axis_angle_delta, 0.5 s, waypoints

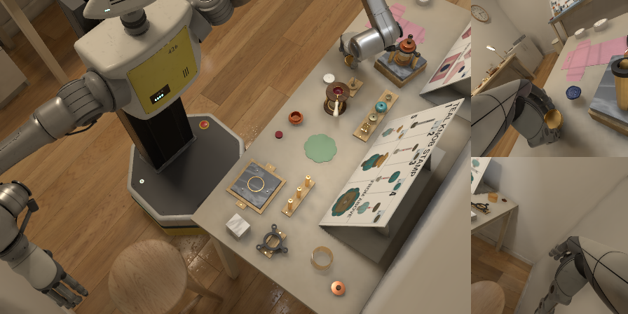R 384 -553 243, 0 0 -100, 100 0 0, 104, tips 9 -10 133, 25 112 135, 7 113 135, -11 113 131. L 405 541 18, 0 0 -100, 80 -60 0, 38, tips 14 -23 134, 26 -77 135, 6 -77 135, -11 -44 64. Base. Camera 888 -371 1301, -36 26 -89, 71 70 -8

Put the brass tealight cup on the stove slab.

right position: 0.0 0.0 0.0; rotation: -0.14 -0.99 -0.01 0.1
left position: 0.4 -3.3 4.3; rotation: -0.03 0.02 1.00 1.5; gripper: 2.3; thumb: 0.0 -0.9 -0.2; index: -0.1 0.4 -0.1; middle: 0.0 0.4 -0.1; ring: 0.0 -0.2 -0.4
